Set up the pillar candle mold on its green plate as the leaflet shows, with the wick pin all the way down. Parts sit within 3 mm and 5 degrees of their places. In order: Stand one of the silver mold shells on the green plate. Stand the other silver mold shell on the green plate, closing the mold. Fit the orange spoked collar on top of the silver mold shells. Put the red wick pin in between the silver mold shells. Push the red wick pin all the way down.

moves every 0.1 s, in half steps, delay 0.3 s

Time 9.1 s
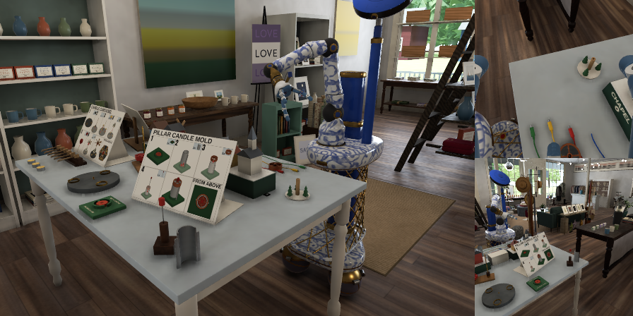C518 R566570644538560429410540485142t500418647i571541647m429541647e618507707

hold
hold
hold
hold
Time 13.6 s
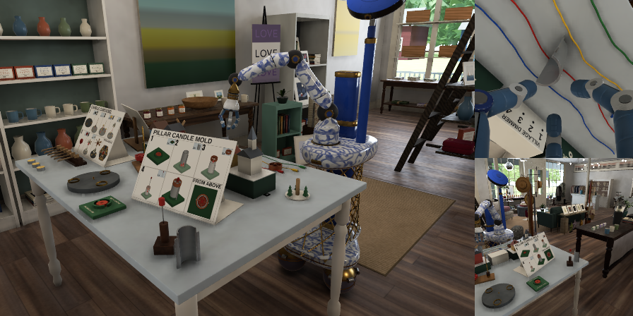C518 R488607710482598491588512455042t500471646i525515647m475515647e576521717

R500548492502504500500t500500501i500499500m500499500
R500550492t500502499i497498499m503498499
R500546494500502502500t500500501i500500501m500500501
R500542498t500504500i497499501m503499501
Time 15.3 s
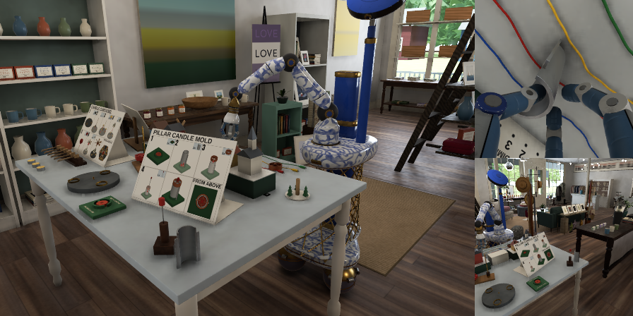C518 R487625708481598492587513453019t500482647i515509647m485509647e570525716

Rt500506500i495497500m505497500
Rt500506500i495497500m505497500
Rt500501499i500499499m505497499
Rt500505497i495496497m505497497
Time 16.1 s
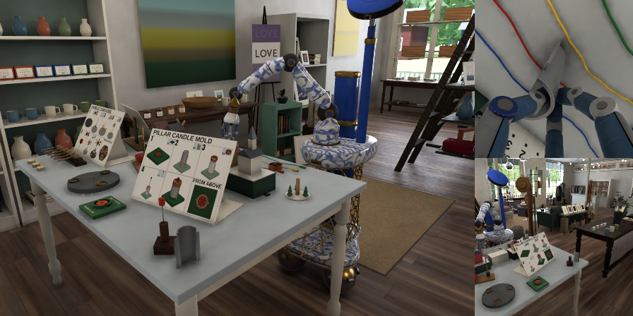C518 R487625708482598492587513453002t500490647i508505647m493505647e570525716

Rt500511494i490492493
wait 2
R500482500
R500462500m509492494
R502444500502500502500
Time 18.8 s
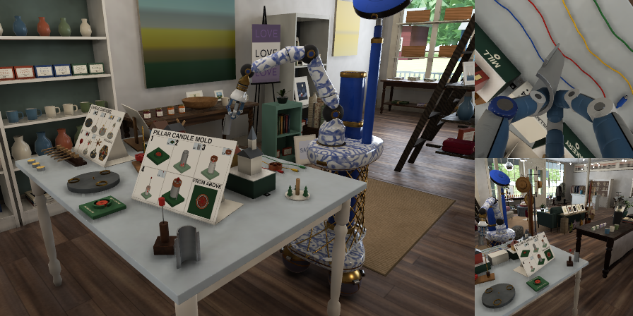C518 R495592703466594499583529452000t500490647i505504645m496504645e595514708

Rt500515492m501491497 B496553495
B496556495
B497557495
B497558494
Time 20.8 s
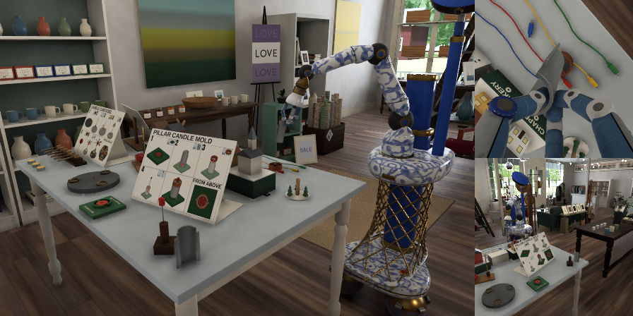C518 R561592659466594501580529448000t500490648i504503646m496503645e661514658

B501521466
B501526459
B501530452
B502533446
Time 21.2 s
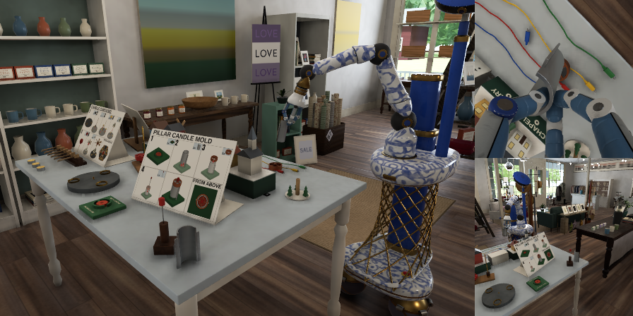C518 R564592663466594503577529443000t500490648i504503646m496503645e664514657

B502537440
B502540436
B503544430
B503546427
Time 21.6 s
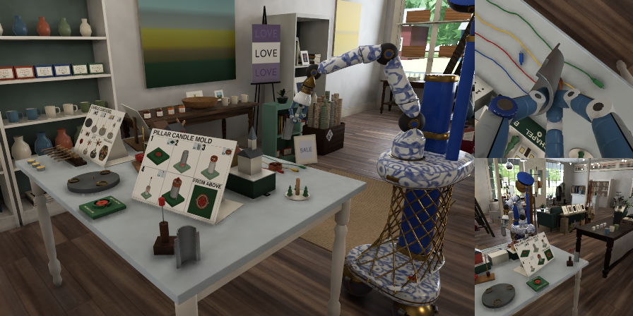C518 R573592674467594508568529433000t500490648i504503646m496503645e671514654

B503548423
B504550419
B504552416
B504553415
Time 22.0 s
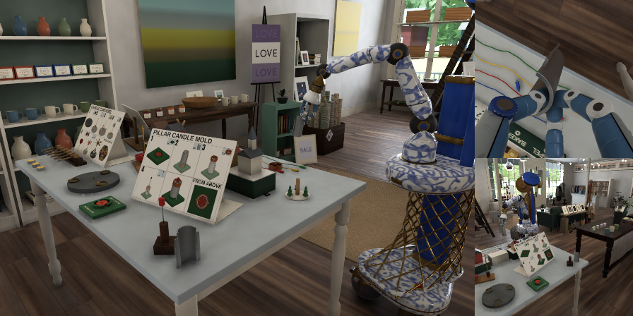C518 R588592686469594514554529421000t500490648i504503646m496503645e680514647

B504555412
B505555412
B505555412
B504554414
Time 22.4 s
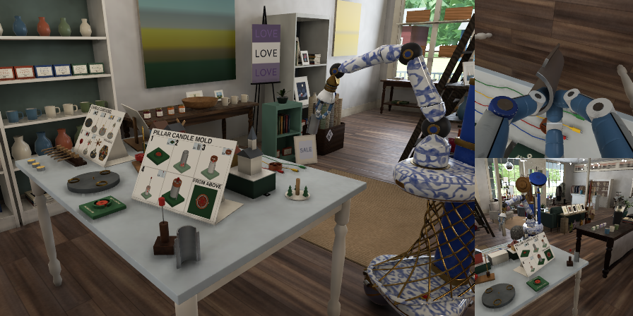C518 R610592698474594521533529410000t500490648i504503646m496503645e690514638

B504553415
B504552416
B504551417
B503550419
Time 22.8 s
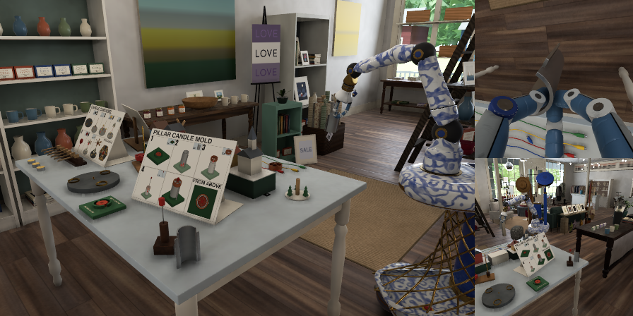C518 R635592703480594527510529405000t500490648i504503646m496503645e697514625

B503547424
B503545428
B503542434
B502539438
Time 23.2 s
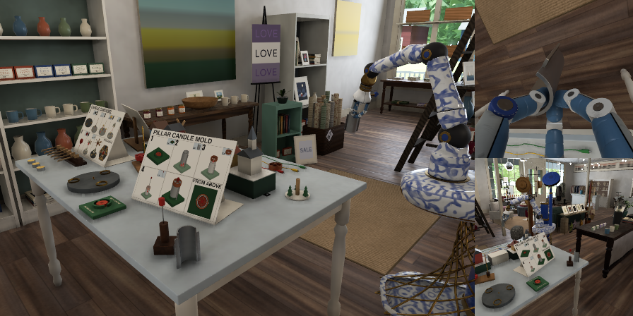C518 R659592702487594531487529405000t500490648i504503646m496503645e701514612

B502535443
B502532449
B501529454
B500524462
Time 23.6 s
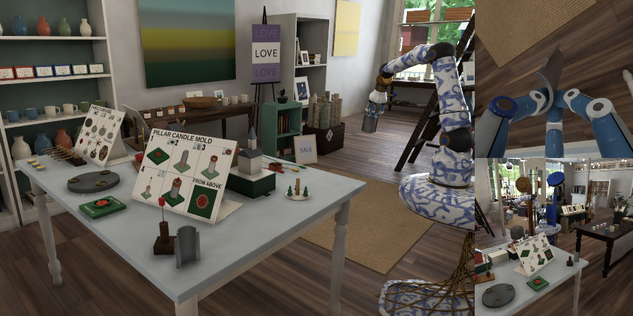C518 R679592697493594533468529410000t500490648i504503646m496503645e702514600

B500519469
B501515475
B501511483
B500507490
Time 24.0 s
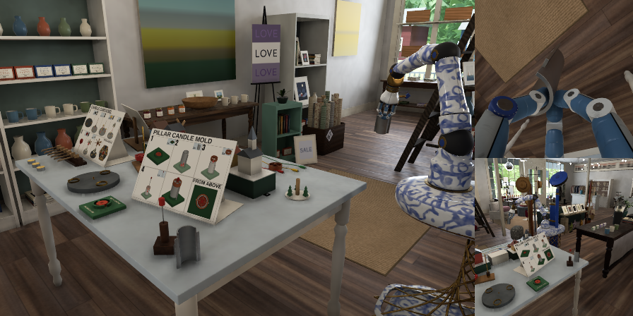C518 R691592692498594534456529415000t500490648i504503646m496503645e701514592

hold
B500502499
B500505500
B500509500
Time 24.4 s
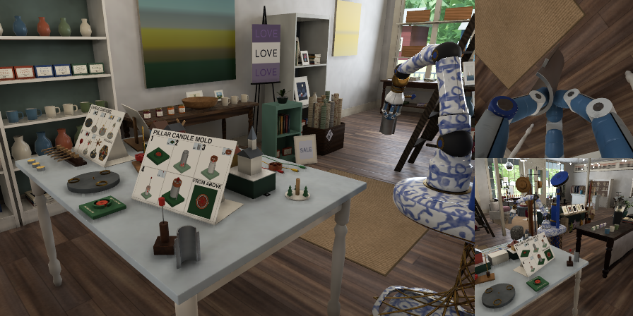C518 R696592689500594534452529418000t500490648i504503646m496503645e700514589

B500513501
B500516500
B500518500
B500522500
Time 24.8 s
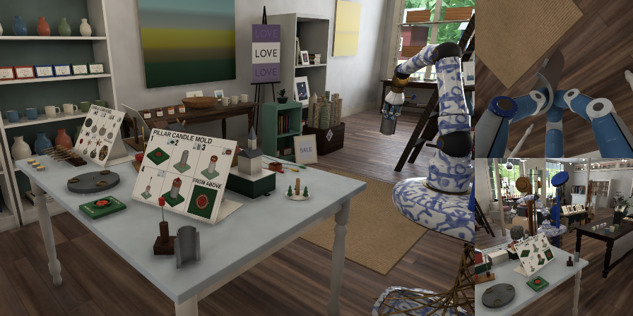C518 R695592688500594534451529418000t500490648i504503646m496503645e699514588

B500526500
B500529499
B500532499
B500535499
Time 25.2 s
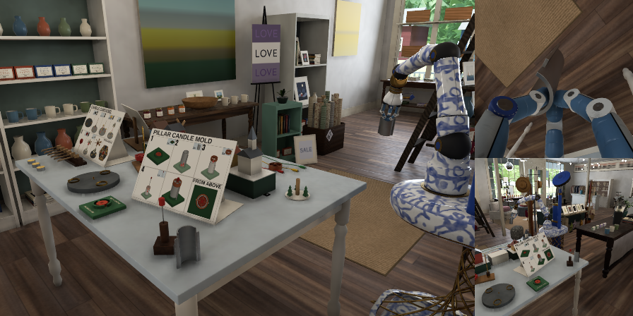C518 R690592682500594534451529418000t500490648i504503646m496503645e694514582

B500538499
B500541499
B500543500
B500546500
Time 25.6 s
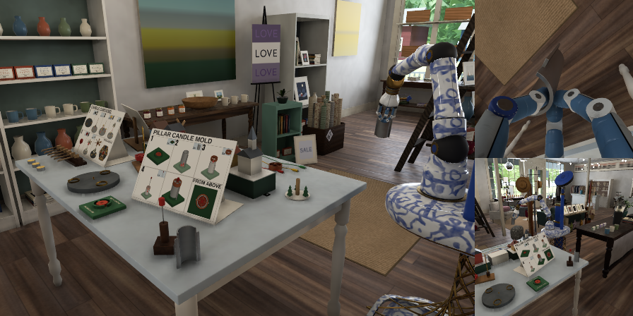C518 R681592672500594534451529418000t500490648i504503646m496503645e685514572

B500548499
B500550499
B500553499
B500554499
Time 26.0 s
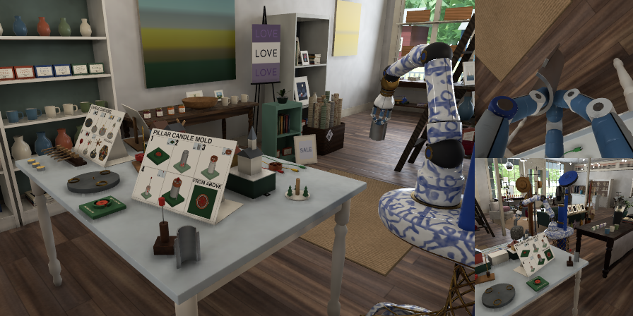C518 R669592659500594534451529418000t500490648i504503646m496503645e673514559

B500556499
B500557499
B500560499
B500560499
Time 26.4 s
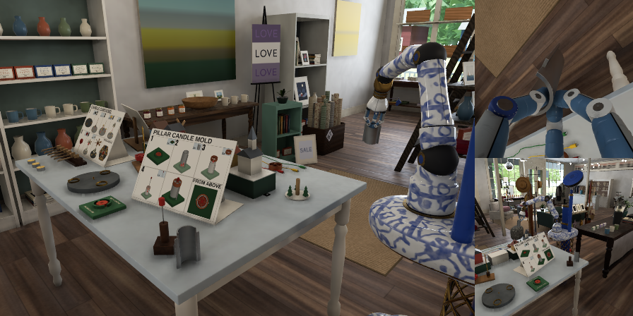C518 R655592643500594534451529418000t500490648i504503646m496503645e659514542

B500562499
B500562499
B500564499
B501564499
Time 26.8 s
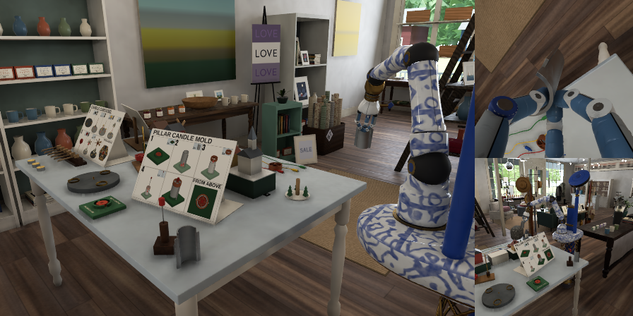C518 R637592622500594534451529418000t500490648i504503646m496503645e638514520

B501564499
B500565498
B500566499
B500565499
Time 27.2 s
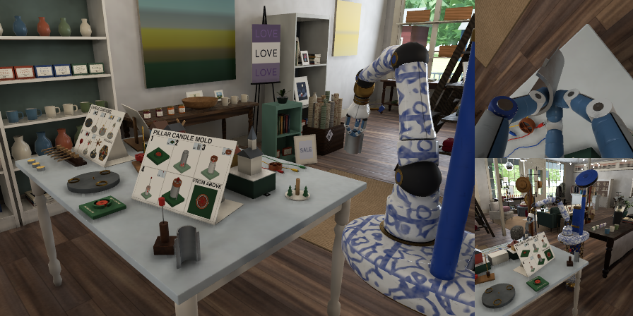C518 R622592605500594534450529418000t500490648i504503646m496503645e624514505

B500565499
B500564499
B500564499
B500562499
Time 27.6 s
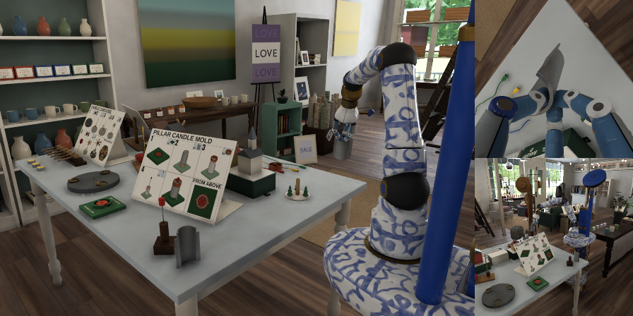C518 R604592585500594534450529418000t500490648i504503646m496503645e606514485

B500562499
B500560499
B500558499
B500557499
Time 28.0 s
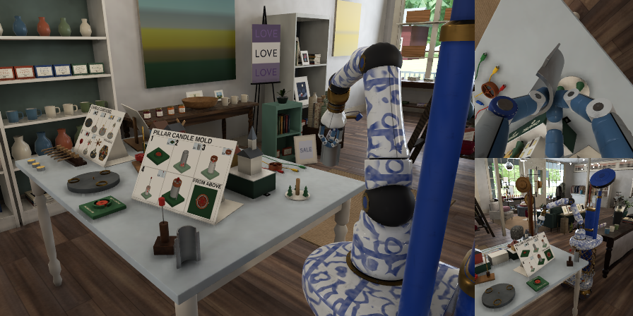C518 R586592565500594534450529419000t500490648i504503646m496503645e588514465

B500556499
B500555499
B500552499
B500549499
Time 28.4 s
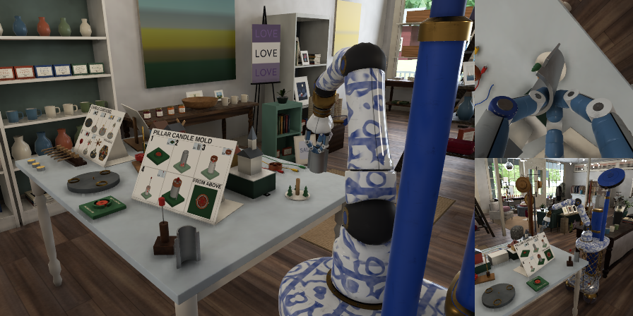C518 R568592545500594534450529419000t500490648i504503646m496503645e567514443

B500547499
B500545499
B500543499
B500540499
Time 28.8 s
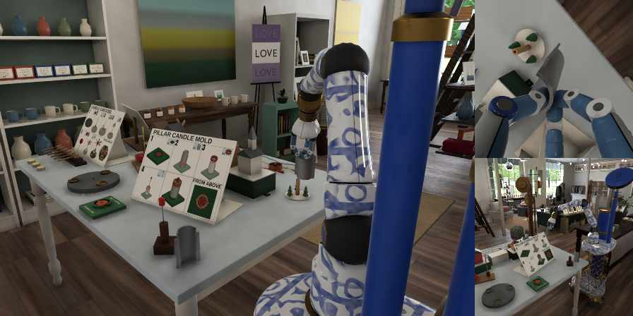C518 R555592531501594534449529419000t500490648i504503646m496503645e557514431

B500537499
B500534500
B500531500
B500528500
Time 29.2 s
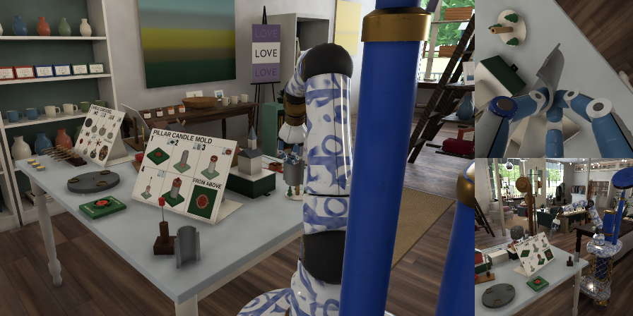C518 R543592518501594534449529419000t500490648i504503646m496503645e544514418

B500525499
B500522499
B500518500
B500515500
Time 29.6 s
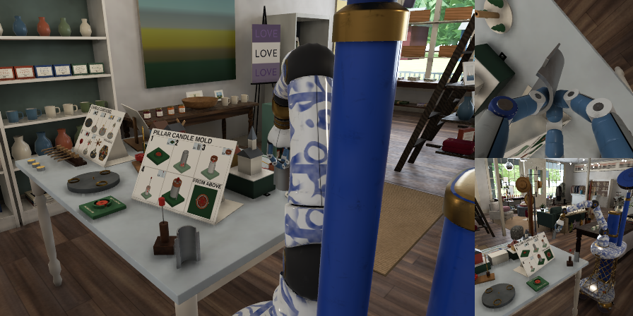C518 R534592508501594534449529419000t500490648i504503646m496503645e535514408

B500511500
B500508500
B500505500
B500503499
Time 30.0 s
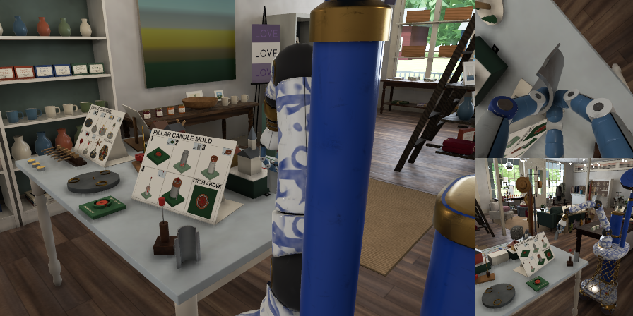C518 R529592502501594534449529419000t500490648i504503646m496503645e530514402

B500503495
B500506488
B501511481
B501515475
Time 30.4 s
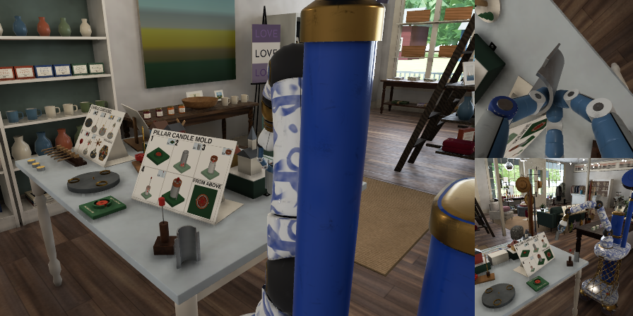C518 R527592501501594534449529419000t500490648i504503646m496503645e528514401

B500519468
B500523461
B501527454
B502530449
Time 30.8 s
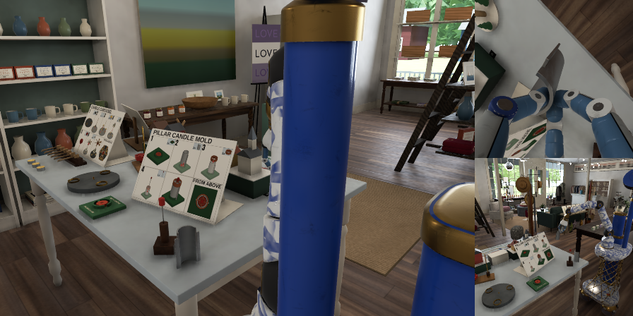C518 R532592498502594534445529422000t500490648i504503646m496503645e527514398

B502534442
B502537437
B502540432
B503543428
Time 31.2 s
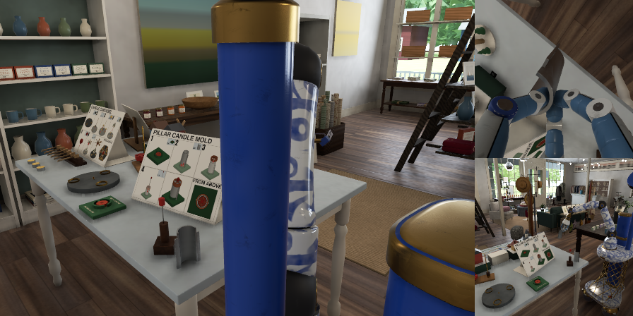C518 R542592490507594533435529430000t500490648i504503646m496503645e525514392

B503545425
B503546422
B504548419
B504550415
